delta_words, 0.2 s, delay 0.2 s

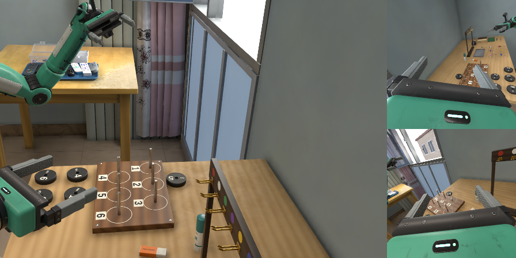R -190 378 533, 59 7 80, 80 9 -60, 110. L -229 277 1205, 60 7 -80, -75 41 -52, 110. Camera 1452, 3 45 89, 100 -7 0

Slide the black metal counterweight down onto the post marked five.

R right 0 L right 5 down 4 near 6 ccw 1 tipleft 2
